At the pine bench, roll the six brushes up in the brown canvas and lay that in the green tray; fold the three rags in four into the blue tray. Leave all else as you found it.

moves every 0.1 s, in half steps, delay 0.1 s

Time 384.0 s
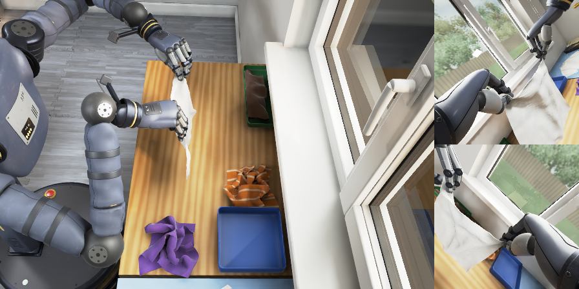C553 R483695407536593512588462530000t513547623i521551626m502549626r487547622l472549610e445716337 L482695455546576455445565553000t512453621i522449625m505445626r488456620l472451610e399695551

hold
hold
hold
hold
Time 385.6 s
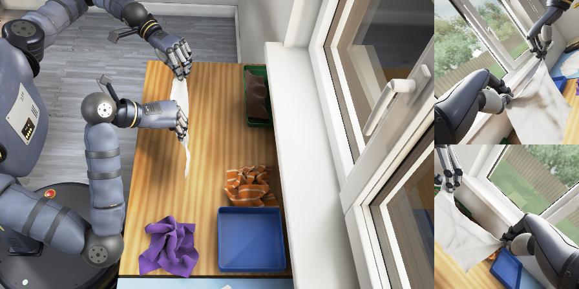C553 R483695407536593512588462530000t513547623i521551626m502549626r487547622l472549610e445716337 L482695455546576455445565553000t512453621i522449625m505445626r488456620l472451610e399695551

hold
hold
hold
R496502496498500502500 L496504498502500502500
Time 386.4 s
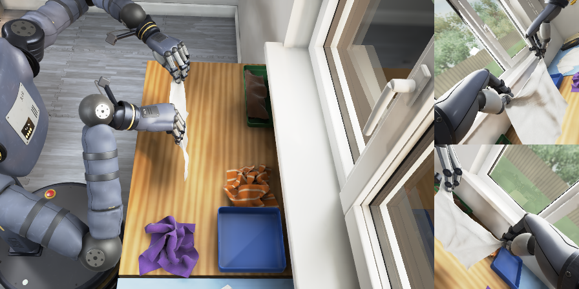C553 R480697405534594510589465529000t513547623i521551626m502549626r487547622l472549610e444715334 L480698454544579458443561555000t512453621i522449625m505445626r488456620l472451610e399695551

R480520482497504508500e492478463 L478522486509500509500
R480520482497504508500e492478465 L478522486509500509500
R480518484499502508500e490478465 L480522486509500509500
R482518484499502506500e489484471 L483522488509500509500
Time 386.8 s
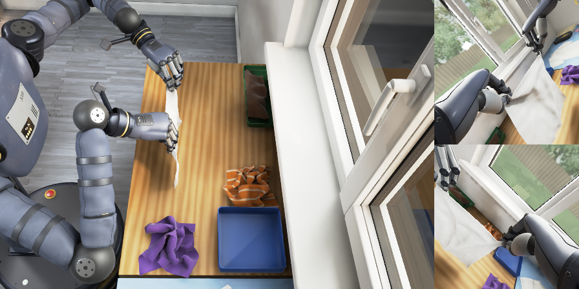C553 R476701401528596508592471527000t513547623i521551626m502549626r487547622l472549610e442710326 L475703451538585463439553559000t512452621i522449625m505445626r488456620l472451610e401695550

R486518485499502506500e489490477 L487522489509500507500
R495518492498502504500e492492483 L495520494505500506500
R502516496e493494487 L502518498
R508516499e493500491 L508516501
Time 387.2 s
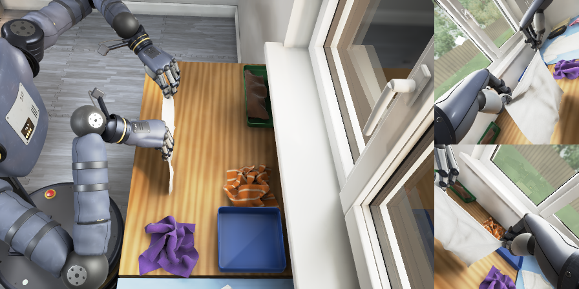C553 R473705399525597507593474526000t513547623i521551626m502549626r487547622l472549610e440708321 L473708450534588467437547562000t512452621i522448625m505445626r488456620l472451610e404696549

R510516499 L512516501
R516514498 L516514500
R522514500 L520514500
R526514499 L524514501
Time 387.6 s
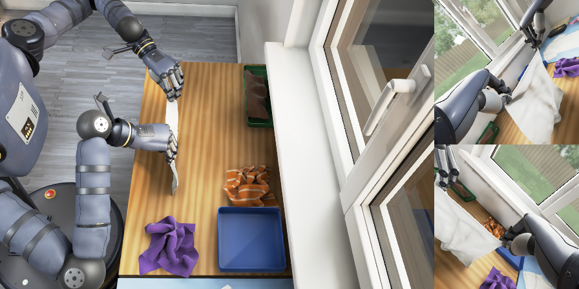C553 R476708399525597507593474527000t513547623i521551626m502549626r487547622l472549610e439709319 L476711450534588467437547562000t512452621i522448625m505445626r488456620l472451610e404697548

R526514501 L526514501
R526516499 L526514501
R526518499 L526516501
R526522499502500498500 L526522501
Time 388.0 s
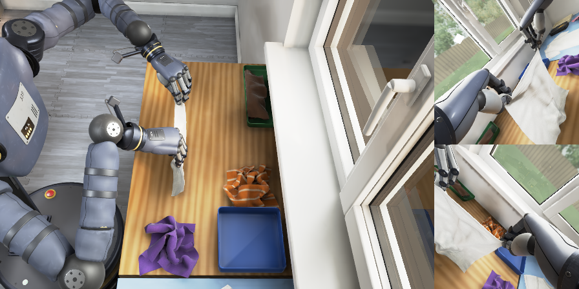C553 R482712399525597507593474527000t513547623i521551626m502549626r487547622l472549610e438711319 L481715450534588467437547562000t512452621i522448625m505445626r488456620l472451610e407699547

R526526501501500494500 L528528501500500498500
R528530499501500494500e488530499 L528530501
R528530499501500494500 L528530501498500498500
R526532499501500492500 L528532501498500496500
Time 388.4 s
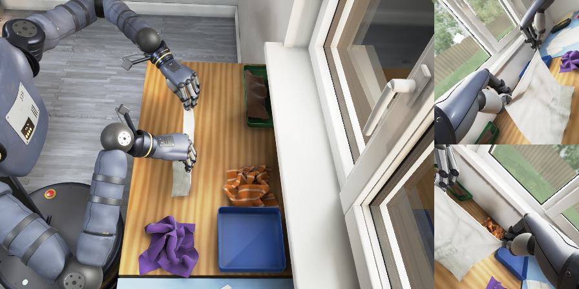C553 R488718399528596508592471527000t513547623i521551626m502549626r487547622l472549610e436715318 L488721450534588467437548562000t512452621i522448625m505445626r488456620l472451610e409702545

R524534499503502492500 L526532501498500496500
R520534500503502492500 L520532502498500496500
R518534498501500492500 L516534502496500496500
R514534498501500494500 L514536502496500496500
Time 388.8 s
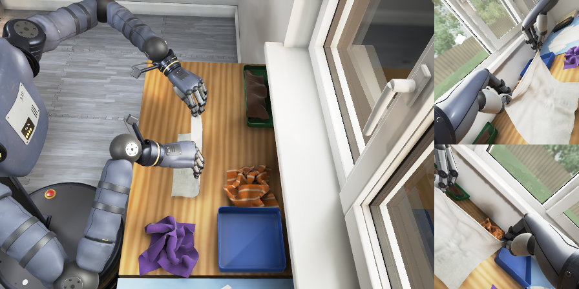C553 R494726399534594509590465526000t513547623i521551626m502549626r487547622l472549610e433721318 L493728450536586465439551561000t512452621i522449625m505445626r488456620l472451610e411705544

R512534499503500494500 L512536501495500494500
R510536499503500492500 L512536501495498494500
R510534499501500494500 L510532501495498494500
R508526499502500496500 L508524501496500496500
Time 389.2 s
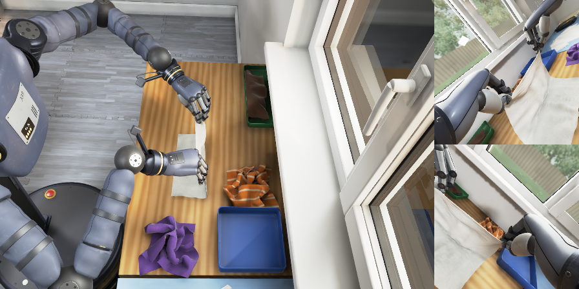C553 R497733399539592511588460525000t513547623i521551626m502549626r487547622l472549610e429725316 L496736450540583462440555558000t512452621i522449625m505445626r488456620l472451610e410710543

R506516499502500496500 L506518501
R502508500 L502508500500500498500
L500502500
hold
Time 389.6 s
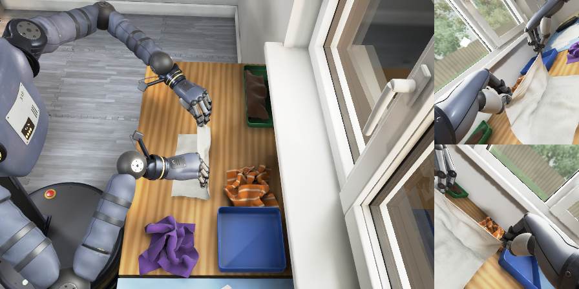C553 R498737399541591511587458525000t513547623i521551626m502549626r487547622l472549610e427728316 L497739450541582460442557558000t512452621i522449625m505445626r488456620l472451610e410712542

hold
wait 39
R498506500 L498504502
R494512501502500498500 L496512502498500498500
R488522501501500494500 L492520505
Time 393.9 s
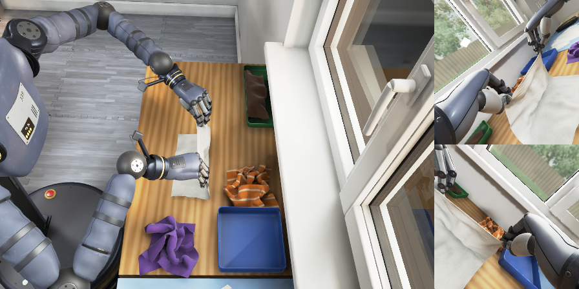C553 R498737399541591511587458525000t513547623i521551626m502549626r487547622l472549610e427728316 L497739450541582460442557558000t512452621i522449625m505445626r488456620l472451610e410712542

R484530502501500494500 L490526505498500498500
R482534502501500494500 L489530505496500496500
R482534502503500494500 L489532507496498496500
R482534502503500494500 L489530507
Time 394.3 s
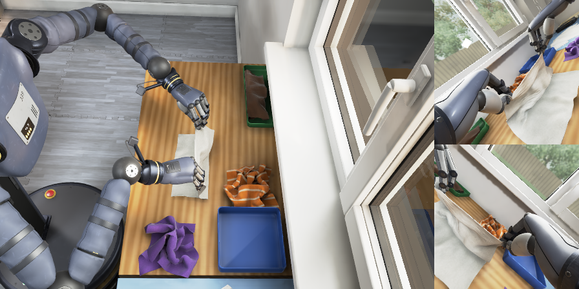C553 R495743400544589512585454525000t513547623i521551626m502549626r487547622l472549610e422733315 L495745451543580458443560556000t512453621i522449625m505445626r488456620l472451610e407715543

R480534502501500494500e477518492 L487530506498500498500
R478534500501500494500e477516492 L487528506
R476532501502500496500 L484528504
R474530501502500496500 L480528504
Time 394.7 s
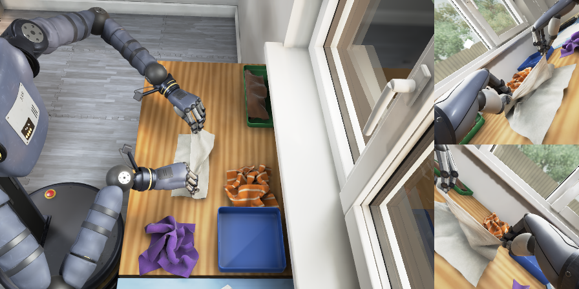C553 R490750400549586514583449524000t513547623i521551626m502549626r487547622l472549610e417737314 L493752452544579457443561555000t512453621i522448625m505445626r488456620l472451610e403719543

R474530501502500496500 L480526504
R474530501502502496500 L482526504
R476528499 L482526504
R480524500500500498500 L484522504
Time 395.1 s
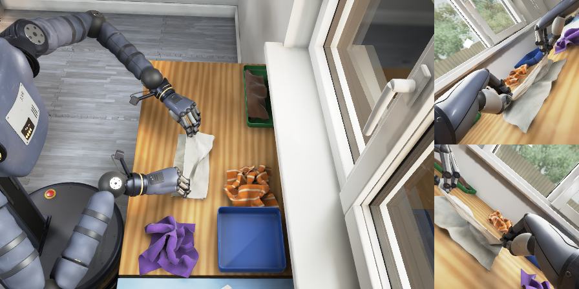C553 R485757401551585515581447523000t513547623i521551626m502549626r487547622l472549610e411742313 L488758453544579457443561555000t512453621i522448625m505445626r488456620l472451610e399723543

R482520500 L486516504502500502500
R484516498500500498500 L488512503
R488514497 L490512503502500502500
R492510499 L494508501502500502500
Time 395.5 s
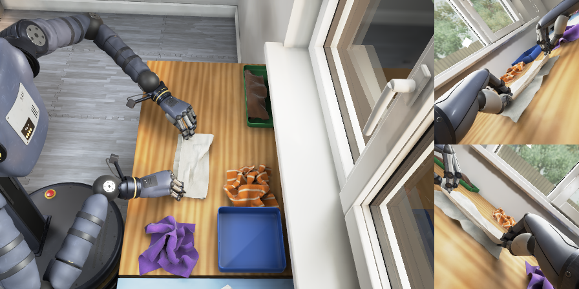C553 R481761401553584515581445523000t513547623i521551626m502549626r487547622l472549610e406744313 L485762453543580458443560555000t512452621i522448625m505445626r488456620l472451610e396725543

R496506498 L496504500502500502500
R498504498 L498502502
hold
hold
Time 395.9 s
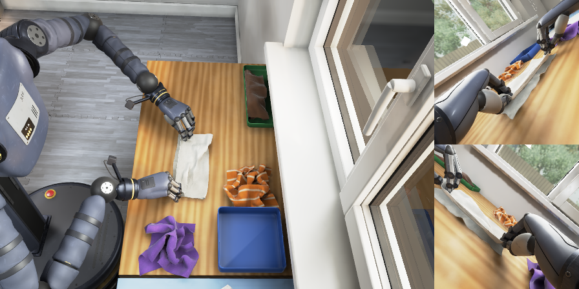C553 R479763401553584515580445523000t513547623i521551626m502549626r487547622l472549610e405745313 L484763453542581459442559556000t512452621i522448625m505445626r488456620l472451610e396725543

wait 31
R500500498 L498500502502500502500
R498502498500500502500 L496500502
R494504499 L494502501502500504500
R494504499498500502500t507533480 L494502501504500504500t508473484
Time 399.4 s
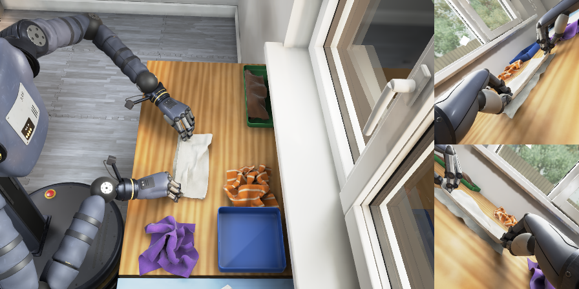C553 R479763401552584515581446523000t513547623i521551626m502549626r487547622l472549610e405745313 L484763453542581459442558557000t512452621i522448625m505445626r488456620l472451610e395725543

R498502500498500502500t506524487i498483492m503492495r500502500l500502500 L496500500t506480490i498514493m500510495r500497500l500498500
Rt503508496i499495497m502498497r500504500l500505500 L498500500502498502500t504498499i499502498m499502498r500492501l499494500
R504498500t502490501i500505500m501509500r500510500l500510500 L502498498t503511503i499494500m499497499r500488501l500489500
R504496500t502492502i499502500m500503499r500506500l500505500 L504496496t503513504i499494501r500489501l500490500
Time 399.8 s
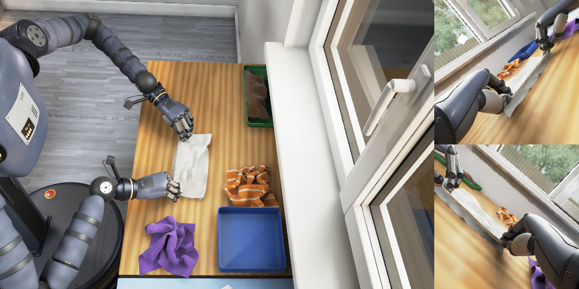C553 R478764402551585515581447523000t513547623i522552626m504551627r487549622l472551609e405746313 L483764453540583461440556557000t512452621i522448625m504444626r488453621l472449610e395725543

R504496502500500502500t502482502i499509499m500509498r501508499l500509500 L504494496t504518504i499491500m500495500r500491500
R504496504t501491501i499504499m501504499r500504500l501504500 L504496496t502510502i500494500r499494500l500495500
R506496501t500490500i500509499m501509500r500509500l500506500 L502496496t500507500i500494500m500494500r499493500l500494500
R506498501t500498500i500503500m500504501r500505501l500505500e508494499 L502496496t499502499i500498500m500497500
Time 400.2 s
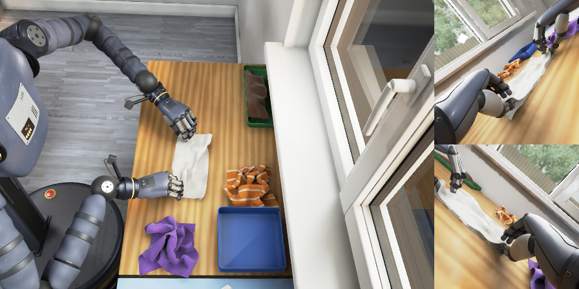C553 R479763402551585515582447523011t515533624i521559625m504559625r488558621l472560609e406745313 L484763453540583461440556557016t516469625i521438625m504439625r488440621l472438610e396726543

R504498502t500495500i501507500m500507500r500508500l500508500 L504496496t499503499i500496500m500495500r500494500l500494500
R504496502t500497500i500504500m500504500r500504500 L504496496
R504496502t500494500i500506500m500506500r500507500l500507500 L504498496t500505500i500494500m500495500r500495500l500495500
R504496502t500496500i500503500m500503500r500503500l500504500 L504496498i500496500
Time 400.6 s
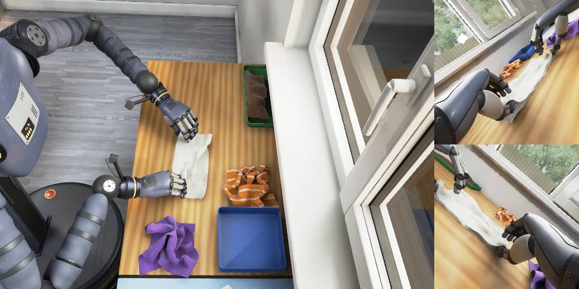C553 R480763402550585515582448523023t515528624i521566625m504566625r487566621l472568610e407744313 L484763452540583461440556557024t515472624i521434625m504434625r487433621l472431610e397726542

R502496500t500494500i500505500m500505500r500505500l500505500 L500496502t500505500i500495500m500496500r500496500l500495500
R496496498t500496500 L494496505t500504500m500496500r500496500
R489496495t500495500i500505500m500505500r500505500l500505500 L489498509i500497500
R487494495 L483496514t500503500i500498500m500497500r500497500l500498500
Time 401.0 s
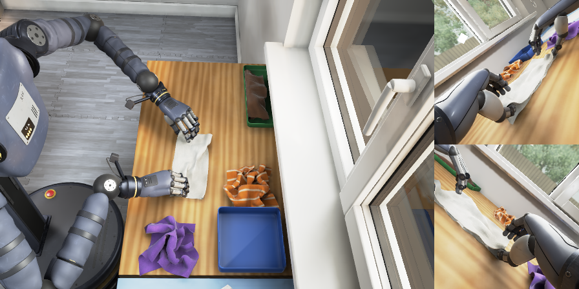C553 R480762402550585515582447523034t515522624i521571625m504571625r487572622l472574610e408744314 L484762452540583461440556557034t515477624i521429625m504429625r487428621l473426610e397725542

R487490495498498502500t500496500i500504500m500504500r500504500l500504500 L482496516
R490488497498496504500t500496500i500503500m500503500r500504500l500503500 L484496516i500498500r500498500l500498500
R496482498499492506500t500495500i500504500m500504500r500504500l500504500 L483492514
R502478500497490510500i500503500m500503500r500503500 L481490514t501502500m500499500l500498500
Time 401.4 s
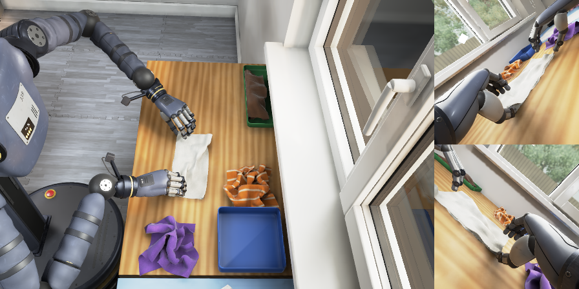C553 R478760401549586515582449525043t515518624i521576625m504576625r487576622l472578610e407743312 L481761455540583461440556557039t514480624i521426625m504426625r487425621l473424610e393723545

R502474502495488511500t500496500i500505500m500505500r500504500l500505500 L481484514i500499500
R500474502495488511500t500497500 L481476514i500499500m500498500r500499500
R502476502497490510500t500495500i500505500m500505500r500505500l500505500 L481474512
R502476500497490510500m500503500 L481476512t500501500i500499500r500499500l500499500
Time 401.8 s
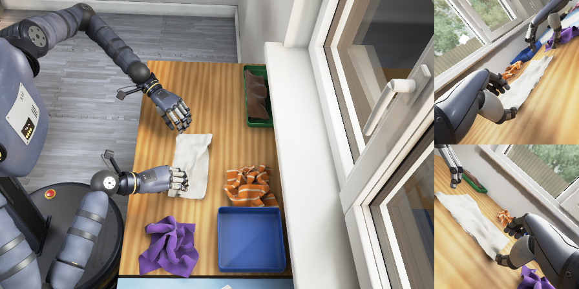C553 R478755401541590516583456533053t515513624i521581625m504581625r487581622l472584610e412737309 L477757458540583461440556557042t515482624i521425625m504425625r487425621l473422610e389718548

R502478500497490508500t500496500i500503500m500503500r500504500l501503500 L485478512
R500484502497492506500m500502500 L487484507
R500492502 L492492503
Rl500501499
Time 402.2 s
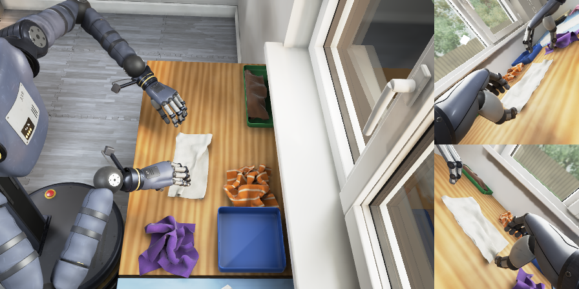C553 R478751402534593516584462540061t514509624i521584625m504585625r487585622l473588609e416732308 L473753461540583461440556557044t515482624i521424625m504424625r487424621l473421610e386713551

Rl499502499
L500500500
R498500500500498500500t500499500i500502500m500502500r500501500l499502499
R503500506498492502500 L494500501500502498500
R507500513497486506500t500496500i500504500m500504500r500504500l500505498e518480500 L484502500498502496500
